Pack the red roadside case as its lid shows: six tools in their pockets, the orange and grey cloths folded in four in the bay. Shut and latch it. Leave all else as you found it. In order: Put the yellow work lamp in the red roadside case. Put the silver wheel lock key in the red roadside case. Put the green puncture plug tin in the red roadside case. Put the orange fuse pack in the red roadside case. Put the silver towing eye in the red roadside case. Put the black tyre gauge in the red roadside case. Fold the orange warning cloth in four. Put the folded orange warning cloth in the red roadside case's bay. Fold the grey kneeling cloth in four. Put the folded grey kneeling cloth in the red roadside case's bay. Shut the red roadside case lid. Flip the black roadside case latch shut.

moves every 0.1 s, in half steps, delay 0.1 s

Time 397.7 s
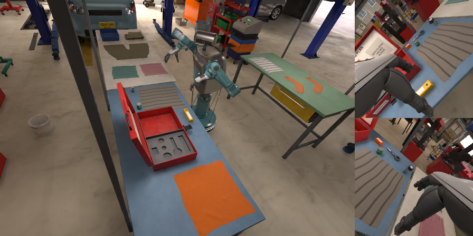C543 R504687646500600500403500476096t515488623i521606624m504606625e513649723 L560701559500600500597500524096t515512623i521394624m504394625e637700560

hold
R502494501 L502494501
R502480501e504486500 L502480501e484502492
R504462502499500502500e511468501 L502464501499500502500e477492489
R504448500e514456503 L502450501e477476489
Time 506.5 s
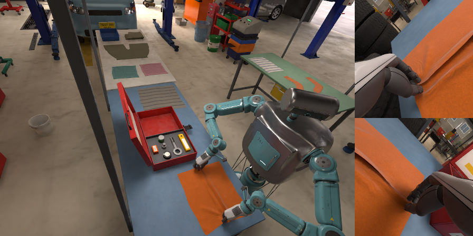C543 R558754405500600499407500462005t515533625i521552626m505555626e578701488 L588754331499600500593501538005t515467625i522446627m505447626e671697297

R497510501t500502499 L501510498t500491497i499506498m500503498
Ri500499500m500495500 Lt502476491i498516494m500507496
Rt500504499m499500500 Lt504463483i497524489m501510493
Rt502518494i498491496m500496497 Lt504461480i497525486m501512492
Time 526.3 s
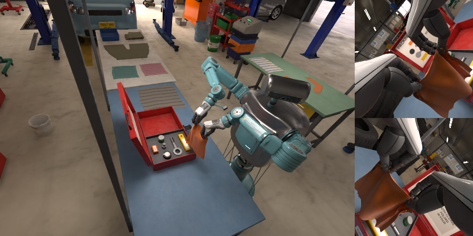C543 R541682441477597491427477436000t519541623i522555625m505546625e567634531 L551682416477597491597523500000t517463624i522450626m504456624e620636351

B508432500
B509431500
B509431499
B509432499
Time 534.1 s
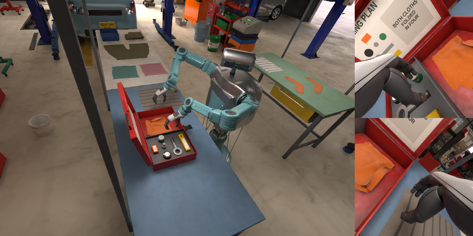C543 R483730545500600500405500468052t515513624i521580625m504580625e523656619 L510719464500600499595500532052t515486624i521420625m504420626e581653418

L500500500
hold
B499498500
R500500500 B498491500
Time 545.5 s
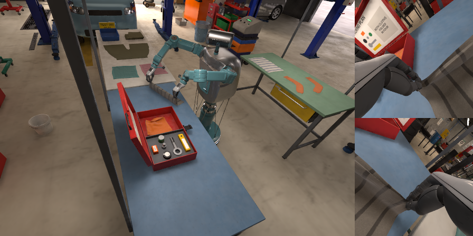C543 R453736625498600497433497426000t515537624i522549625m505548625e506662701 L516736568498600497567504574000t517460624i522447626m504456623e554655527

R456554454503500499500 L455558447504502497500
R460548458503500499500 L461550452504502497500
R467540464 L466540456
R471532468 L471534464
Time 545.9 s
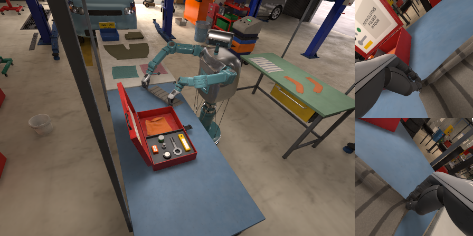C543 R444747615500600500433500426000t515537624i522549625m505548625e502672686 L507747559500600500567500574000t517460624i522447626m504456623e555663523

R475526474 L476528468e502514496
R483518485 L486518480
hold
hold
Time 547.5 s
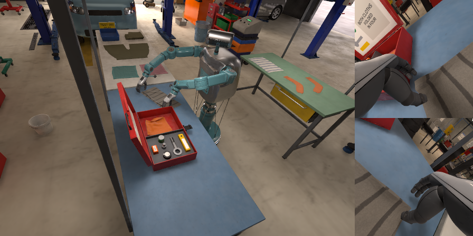C543 R436748608500600500433499426052t515513624i521580625m504580625e502678673 L499748550500600500568500574053t515488624i521419625m504420625e557663520

R504450500500502500500e497460510 L487430503500502500500e505454498
R513448504500504500500 L484442505500514500500
R522454506501508498500 L480464508500526500500
R532466507501516498500 L479480507500534500500
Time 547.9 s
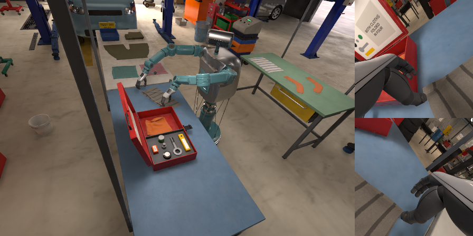C543 R437738608499600499432499427052t515513624i521580625m504580625e501670676 L497736551500600500570500571052t515487624i521419625m504420625e559656519

R540478509500522500500 L476486508500536500500
R549488513500524500500 L473490509500538500500
R554494513501526498500 L471492510500540500500
R554496513501526498500e505478527 L469494509500538500500e503496499
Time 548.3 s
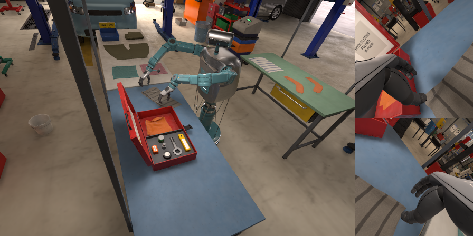C543 R445733609499600500423499437052t515513624i521580625m504580625e502660682 L492733552500600500586500551052t515487624i521419625m504420625e561655517

R555494511500526500500 L470496512502538501500e499496502
R555494511500526500500 L471496514502538501500
R556494509500526500500 L471494517499538502500
R554496509499526497500 L472496520500538500500
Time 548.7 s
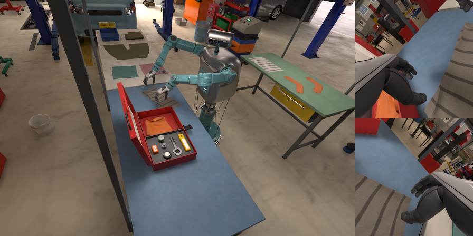C543 R457732612499600500412499452052t515513624i521580625m504580625e503656687 L485731555500600500597500525052t515487624i521419625m504420625e561654517

R553496506499526497500 L474498525500538500500
R552496503501526498500 L475498528500538500500
R554498500500526500500 L479498530500538500500
R547498499500526500500e500488478 L482498527500538500500
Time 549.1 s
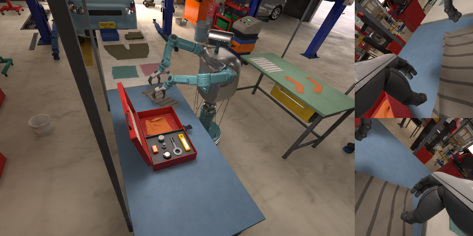C543 R468731613500600500405500469052t515513624i521580625m504580625e504655688 L480731560500600500600500498052t515487624i521419625m504420625e559656519

R539500497500524500500 L486498524500538500500
R533498496500524500500 L487498522502538501500
R531500495501526498500 L489500523502538501500
R529500494501526498500 L489500526500540500500e491522509
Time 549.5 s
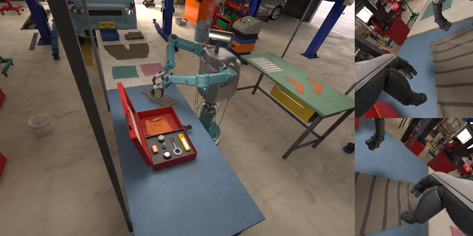C543 R477730612499600499401499487052t515513624i521580625m504580625e503653683 L477730566500600500596500471052t515487624i521419625m504420625e557659520

R529500494500526500500 L489500526499540502500
R529502494500524500500 L491500527499538502500
R529500492500524500500 L491500527500538500500
R529500492501526498500 L492500530500538500500
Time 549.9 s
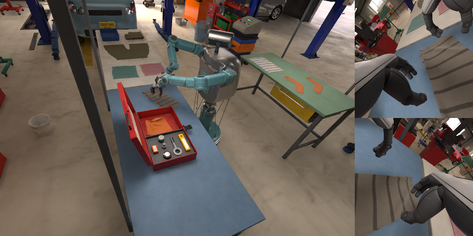C543 R483730611499600499400500506052t515513624i521580625m504580625e503653677 L475730571500600500584500446052t515487624i521419625m504420625e555665522

R529502492501526498500 L491502531500540500500
R529502490500526500500e503498462 L491502531497540501500
R528500489502524501500 L493502532497538501500
R528500489502524501500 L492500534500538500500
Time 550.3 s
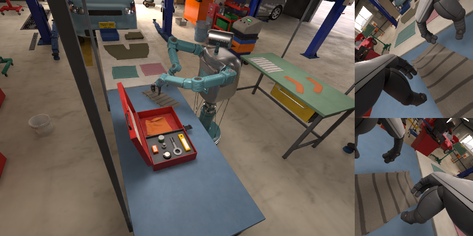C543 R489731609500600499403500524052t515513624i521580625m504580625e503654670 L473730577500600500566500425052t515487624i521419625m504420625e552672529

R525502490500522500500 L493502532500536500500
R516502495500514500500 L496500522500524500500
hold
hold
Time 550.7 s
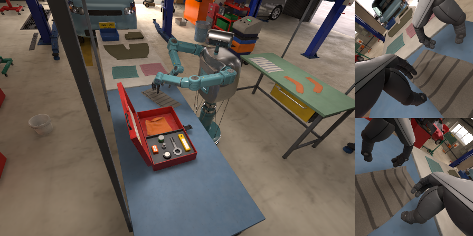C543 R494731607499600500408500538052t515513624i521580625m504580625e504655663 L472731584500600500546500411052t515487624i521419625m504420625e548675539

hold
R498500499
hold
R501500498 L501500498
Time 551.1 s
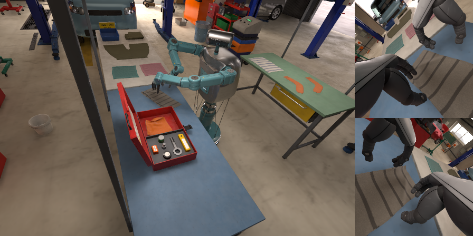C543 R494731607499600500408499538052t515513624i521580625m504580625e504655663 L472730584500600500546500411052t515487624i521419625m504420625e548675539

R504500497 L504500497 B501499500
R509500495 L509500495 B504497500
R516500495 L516502495 B506494500
R520502492 L520502492 B508492500
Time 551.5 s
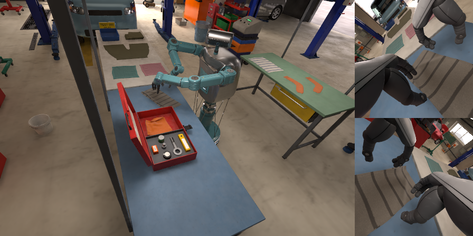C543 R494730607499600500408499538052t515513624i521580625m504580625e503655663 L472730583500600500546500411052t515487624i521419625m504420625e547675538

R524500492 L522500491 B509491500
R525500490 L524500487e514488467 B509491500
R523500489 L524500487 B509491500
R523500489 L525500490 B508492500
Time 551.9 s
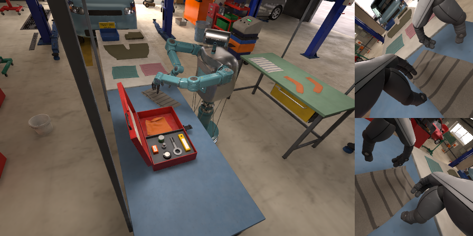C543 R493731607499600500408499538052t515513624i521580625m504580625e499655662 L472731583500600500546500411052t515487624i521419625m504420625e545674533

R520500492 L519500494 B507493500
R513500495 L513500495 B505495500
R506500496 L506500496
hold
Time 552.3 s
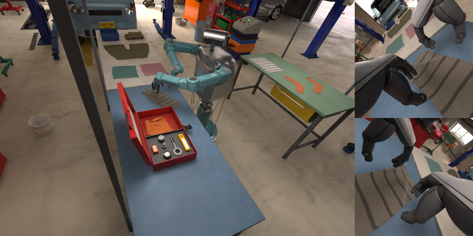C543 R493731607499600500408499538052t515513624i521580625m504580625e495656661 L472731584500600500546500411052t515487624i521419625m504420625e544673530

R503500499
hold
hold
hold
hold
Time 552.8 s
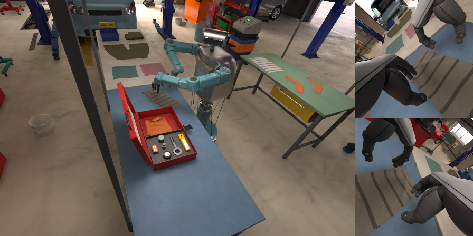C543 R494731607499600500408499538052t515513624i521580625m504580625e495656660 L472731583500600500546500411052t515487624i521419625m504420625e544673530

R497526492500502500500 L499528497500502500500
R495554484500506500500 L495554496500506500500
R492568480501508498500 L495570493500508500500
R492564480498508499500 L495566493499506502500
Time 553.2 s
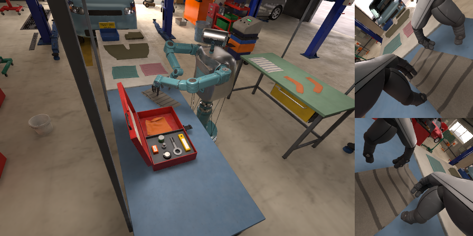C543 R493738605500600500409500541052t515513624i521580625m504580625e495660658 L472738583500600500544500410052t515487624i521419625m504420625e544677531

R495556487498506499500 L497556496499504502500
R498546490e506526483 L496546498500504500500
R498538495500502500500 L499538497
R500534496 L500534500
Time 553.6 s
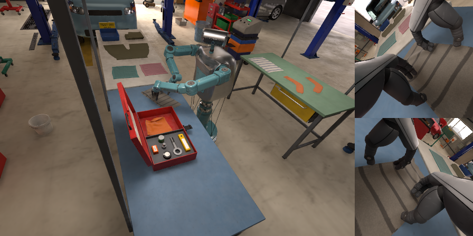C543 R492749602501600500410501544052t515513624i521580625m504580625e496668654 L471749582500600500541500409052t515487624i521419625m504420625e543685535

R498532499e501532498 L500530500499500502500
R498528499e499538506 L500528500
R499518502e499528506 L498518499
L501510498
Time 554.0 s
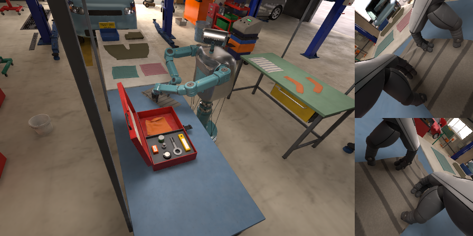C543 R492754602500600500410500544052t515513624i521580625m504580625e497674653 L471754582499600500541500409052t515487624i521420625m504420625e543688536

hold
Ri500501500
Li499500500m500499500
R500510500t500506500i500495500m500496500 Lt500495500i500505500m500504500
R500512500 L501512498
Rm500496500 L499514497m500504500
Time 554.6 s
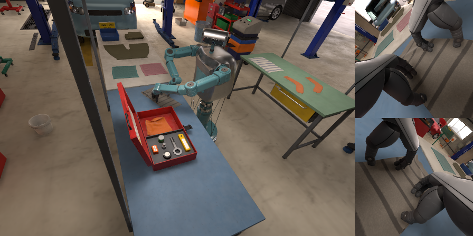C543 R492754602500600500410500544052t515513624i521580625m504580625e497675653 L471754582499600500541500409051t515487624i521420625m504420625e543689537

Ri500495500m500496500 Lt501495500i500505500m500504500
Rt501505500m500496500 Lm500504500
Ri500495500m500496500 Li499505500m500504500
Ri500495500m500496500 Lt500495500i499505500m500504500
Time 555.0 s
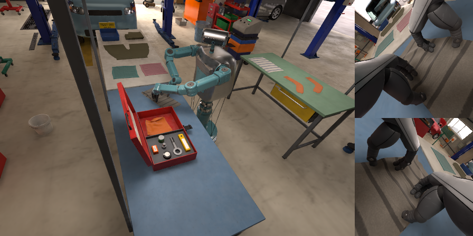C543 R492754602500600500410500544044t514516624i521575625m504575625e497675653 L471754582499600500541500409045t515484624i522424625m504425625e543689537

Rt501505500i500495500m500496500 Lm500504500
Ri500495500m500496500 Li500505500m500504500
Rt501505500i500495500m500496500 Lt501495500i500505500m500504500
Ri500494500m500496500 Li500505500m500505500
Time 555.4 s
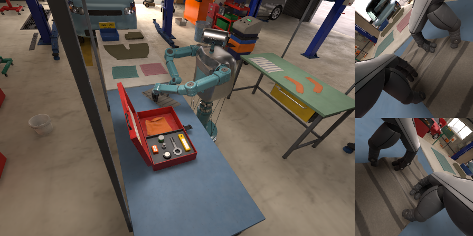C543 R491754602500600499410500544038t515519624i522572626m504571625e497675653 L471754582499600500540501409039t514482624i522426626m504430625e543689537

Rt500505500m500496500 Li499506500
Ri499496499m500496500 Lt501495500i499506500m500505500
R504514502t500505500i499499499m500496500 Li499506500m500505500
Rt500505500m500496500 Lt500496500i499502499m500505500
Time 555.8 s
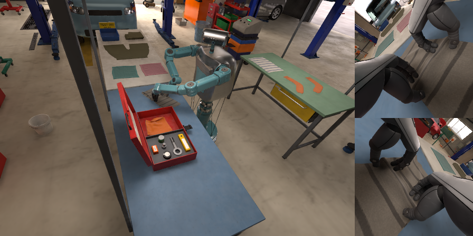C543 R491754601500600499410500544031t515522624i522569625m504566625e497675653 L471754582499600500540501409031t515479624i522429626m504435625e543689537

Rm500496500 Lt500495500m500505500
Rt500505500i500501500m500496500 L500516496m500505500
Rt500505500m500496500 Lt500495500m500505500
Rt500501500m500496500 Lt500495500i500499501m500505500
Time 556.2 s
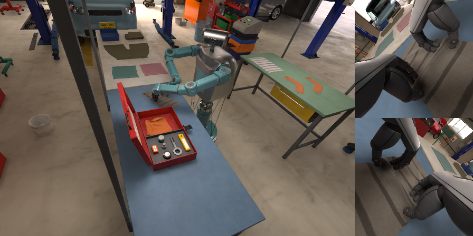C543 R492754601500600499410501544027t515524624i521570625m504563625e497675653 L471754582499600500540500409025t515476624i521431625m504439626e543689537

Ri500501501m500496501 Lt501495500m500506500
Rm500496501 Lt501495500m500501500
Ri500501500m500495500 Lt501494500i500498500
Rt501509498i500496499m500498499 Lt501494500
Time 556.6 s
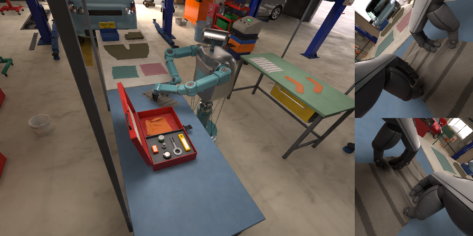C543 R492754601500600499410501544025t515524624i521569626m504559625e497675653 L471754582499600500540500409020t514472625i521432625m504442626e543689537

Rt502524493i500486496m500494497 Lt501498500i500501500m500501500
Rt504536486i499478493m500490495 Lt502486496i500511498m500507498
Rt504533485i499479492m500490495 Lt503472489i499520494m500512495
Rt503523489i499485494m500491496 Lt505463482i499524490m500515493
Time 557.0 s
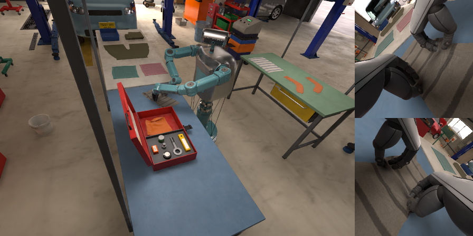C543 R492755601500600500410500544000t516542620i521558622m504554623e497675653 L471754582499600500540500409011t515466624i521437624m504443625e543689537

Rt503522489i499485494 Lt504470485i499517493
Rt503523489m501490496
R501506503i500483493m501489496 L498510495i500515494
R503504504t503524488i501482493m501488496 L499506493t504472485m502513494
R501498503 L499502493i500517493m502514494
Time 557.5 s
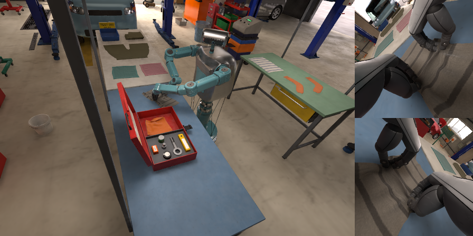C543 R492755601500600500410500544000t516543620i520559623m504554623e497675653 L471755583499600500540501408000t516459622i519444623m503445624e543689537

R501494503t503525487i499482492m501487495 L498496495t504471485
R502486501t502526487i497482492 L500486496m501515494
R502478501i496481492m500486493 L499478497i503517492e499480493
R502472501t501527486 L499472497t504470484i503518492m500515493e497478492
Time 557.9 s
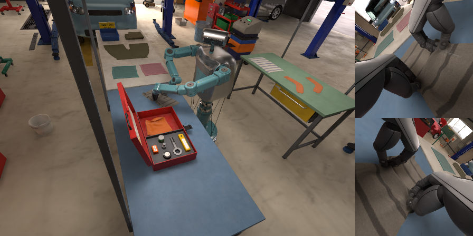C543 R492753602501600500410501544000t519543621i523558623m507553625e496674653 L471753582500600500540500409000t516459622i517444623m505446625e543688536

R500466500i498480491 L500466500e498478490
R500450500502500501500 L500450500502500501500t501469484m496516492e504472482
R500430500503500504500i501479491m497486493 L501430498504500502500i493515493e504462478
R500418500505500504500 L501416498505500504500t501468483
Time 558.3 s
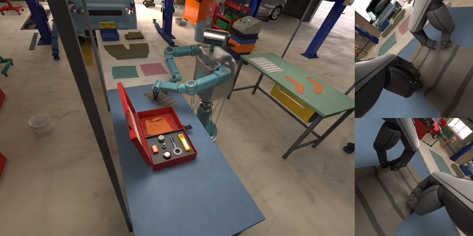C543 R492746602500600500410500544000t519543621i520558624m508552625e496670655 L471746582499600500541500409000t519460622i528446623m508446626e543683534

R502414501505500504500t501528485 L501412498505500504500i492515493m500517491
R503414499505500503500i502479490e505444503 L500412496505500504500t503467483i493517492
R504414497505500503500m498486492e513430497 L503412495505500504500
R506414492505500504500t501529484e520428487 L504412491505500504500i498520490
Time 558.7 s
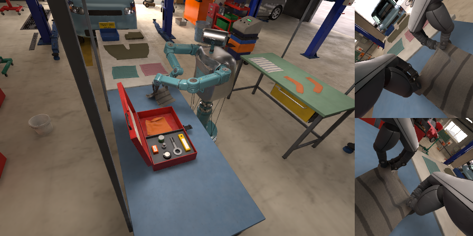C543 R492728602497600503410496544000t519542622i518557624m507551626e496659655 L471728582496600503540505409000t516459623i522444624m506447626e545674529

R508416488505498504500e526424488 L509414487505498504500m499517491e513458478
R506432492505488504500t500529484e524430496 L513430482503488504500e528458467
R502446496502478505500e517444511 L518442478503476504500t504468482i501521490e536456460
R498462499502468505500i499477489 L522458477502468505500
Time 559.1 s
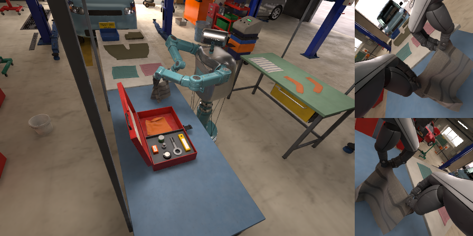C543 R493711600494600506409492541000t521543621i521558625m505549625e501644654 L473711579493600506543508410000t516459623i518444624m505447627e548665523

R495466497502464505500 L523462476502464505500
R495466497502464505500t499528485 L527464477502464505500
R495466496502464505500 L528464478502464505500
R496466494500464504500t499528485 L528466478502464505500
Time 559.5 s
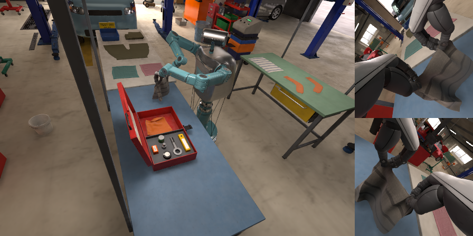C543 R492703599488599505402488518000t522544621i520558625m505547624e502637659 L477703575488599504563511423000t517459623i520444624m504447626e557657514

R495468491500464504500m501489494 L529466477501464503500
R495468488500462504500 L531466477501462503500e544452484
R495468487502462505500 L533468478502462505500e544450488
R495466487502464505500t499528484i500475488 L532468480502464505500
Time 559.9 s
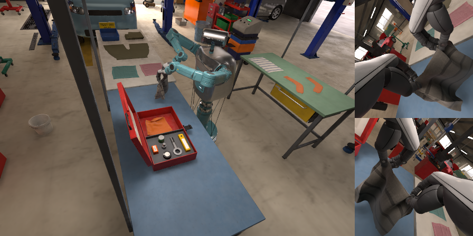C543 R491696597484599502402484491000t522545621i520559625m504546624e501634666 L483695570484599501581514443000t517459623i520444624m504448626e566647509

R496468485502464505500 L532468480503464504500
R495468484500464504500 L531468482503462504500
R495466482500464504500 L532468485500462504500
R495466482500464504500 L532468485500462504500
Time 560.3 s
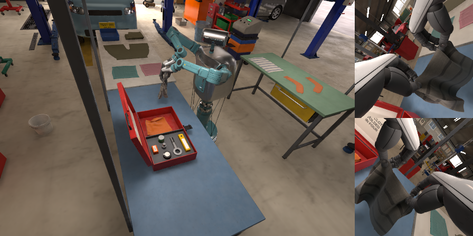C543 R490689594480598499408481466000t523545621i521559625m504544623e501632673 L490689565480598498592518466000t517459623i520444624m504448626e574640507

R495466479500464504500t498528484 L532468485502464505500
R495468478500464504500 L531470486502464505500
R496470480500468504500 L528472489500468504500e515470510
R499482488501480503500 L516482495499480502500m501516491
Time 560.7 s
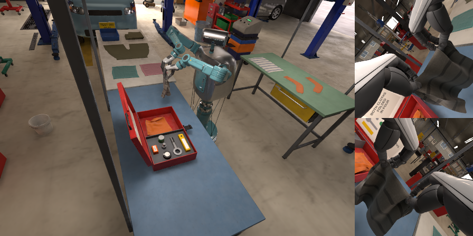C543 R489682590478597494421478443000t523545621i521559625m504543623e501633678 L496682562477597493597522491000t517459623i520444624m504448626e579636507

R499492497499492502500 L505494498500492500500
hold
Lt503467482
R500500500
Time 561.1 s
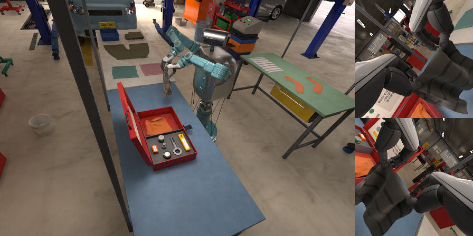C543 R488680588477597492427477436000t523545621i521559625m504543623e501633680 L498680561477597491597523500000t517459623i520444624m504448626e580633508

Li499522490
hold
Lm502516491
hold
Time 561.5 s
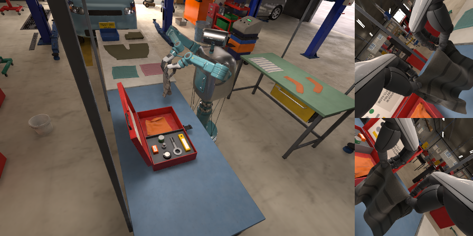C543 R488680588477597492426477436000t523545621i521559625m504543623e501633680 L498680561477597491597523500000t518459623i522444624m503448626e580633508

hold
Lm502516491
hold
hold
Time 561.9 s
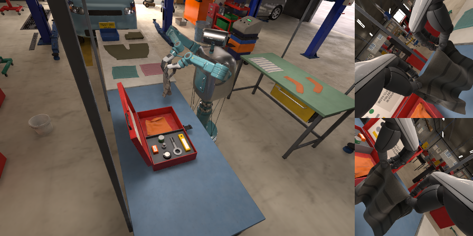C543 R488680588477597492426477436000t523545621i521559625m504543623e501633680 L498680561477597491597523500000t518459623i522444625m503449626e580633508

hold
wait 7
B500501500
B501506500
B503516500
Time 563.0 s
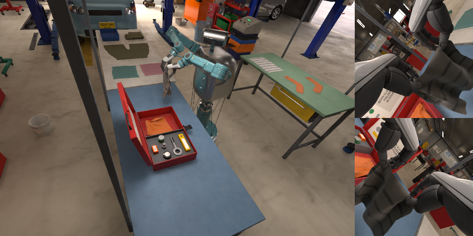C543 R488680588477597491426477436000t523545621i521559625m504543623e501633680 L498680561477597491597523500000t518459623i522444625m504449626e580633508

L502500496 B506529500
B508540500
B509549500
B511556499
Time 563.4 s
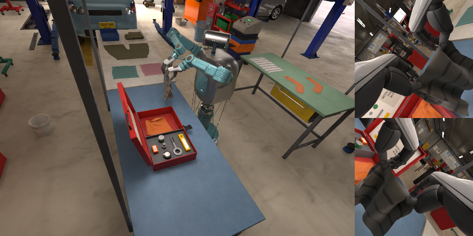C543 R491680574477597491426477436000t523545621i521559625m504543623e503633669 L501680547477597491597523500000t518459623i522444625m504449626e582633497

B512561499
B512563500
B512562500
B511560499
